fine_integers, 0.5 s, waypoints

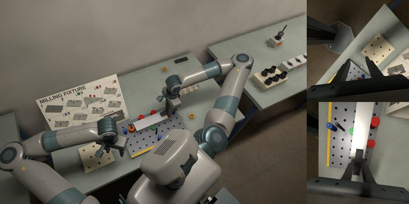R 384 -350 83, 0 0 -100, 97 -26 0, 28. L 354 47 159, 0 0 -100, 82 57 0, 60. Base. Camera -5 166 1136, 39 -39 -83, -66 -75 4
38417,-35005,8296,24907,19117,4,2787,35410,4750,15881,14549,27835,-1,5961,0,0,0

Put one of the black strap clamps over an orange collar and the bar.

38398,-35023,8184,25001,19017,-1,3787,35437,4753,15848,14551,27836,-1,5961,0,21,4
